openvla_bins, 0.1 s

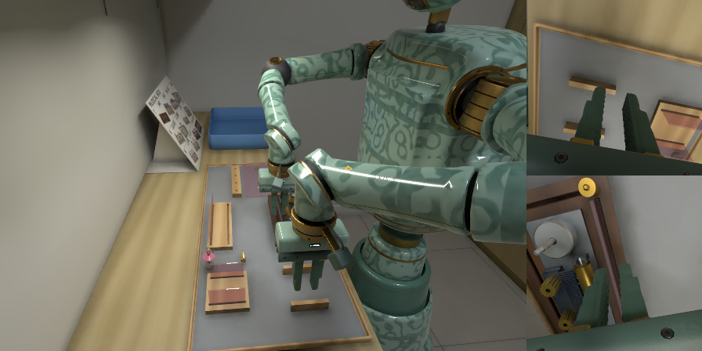R 42 95 855, -2 87 49, -100 3 -10, 13. L 75 189 554, -2 87 49, -99 4 -10, 20. Base. Camera 570, 3 -87 -49

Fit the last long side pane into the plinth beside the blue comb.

127 123 125 128 128 128 30 128 128 128 128 128 128 46 128 128 128
